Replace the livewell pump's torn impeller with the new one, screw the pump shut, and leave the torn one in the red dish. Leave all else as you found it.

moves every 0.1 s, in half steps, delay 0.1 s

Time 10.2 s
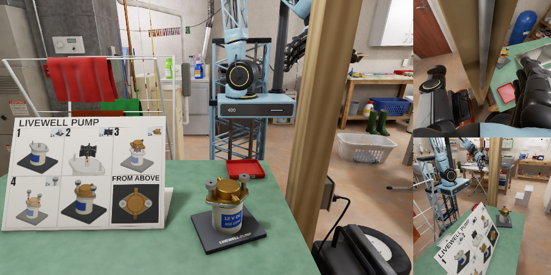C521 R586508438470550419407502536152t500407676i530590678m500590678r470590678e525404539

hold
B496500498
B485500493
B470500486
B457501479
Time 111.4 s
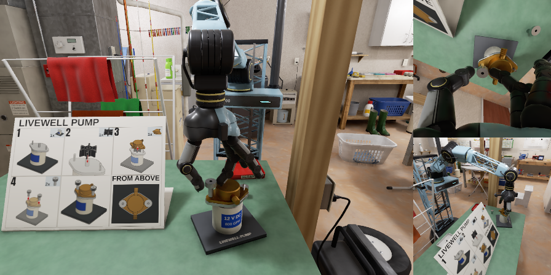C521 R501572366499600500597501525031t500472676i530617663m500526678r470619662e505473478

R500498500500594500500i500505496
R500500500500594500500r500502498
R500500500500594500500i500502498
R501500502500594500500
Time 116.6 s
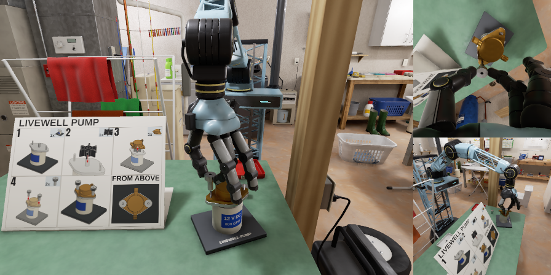C521 R501568366500600500573500432021t500476675i530594676m500521677r470595676e512469477

hold
R503480498500510500500
R510462494500524500500
R536456478500540500500
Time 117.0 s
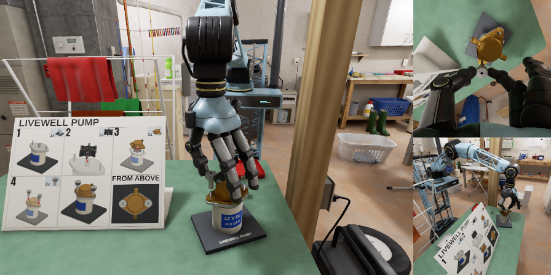C521 R502564365500600500568500427021t500476675i530594676m500521677r470595676e513468477

R564470462500550500500
R589488446500556500500
R596500442500556500500
R590512445500558500500
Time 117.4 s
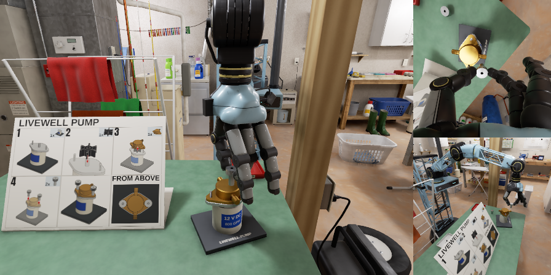C521 R515560357500600500540500408021t500476675i530594676m500521677r470595676e521473473

R578528451500558500500
R564548462500560500500
R548566471500560500500
R529586482500558500500
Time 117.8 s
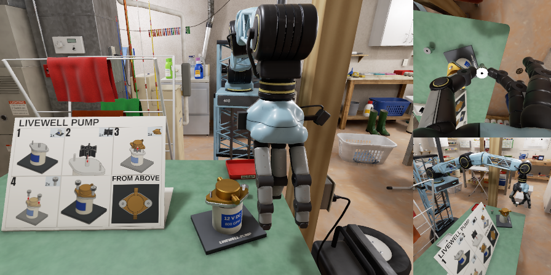C521 R531569347500600501494501400021t500476675i530594676m500521677r470595676e535494463

R515600489498556501500
R503606496497554499500
R501602497499552498500
R499582498499538498500
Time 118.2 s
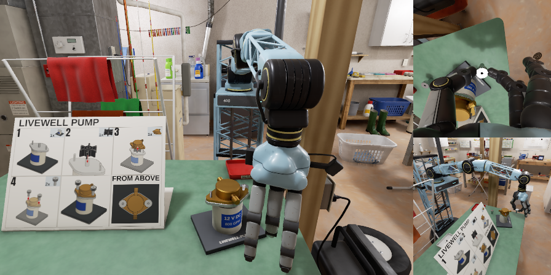C521 R533590346500600501456501410021t500476675i530594676m500521677r470595676e537503460

R500558500498524501500
R498532501498512501500
R498524501t500506498m500492497
R499516498t500502499m500497499
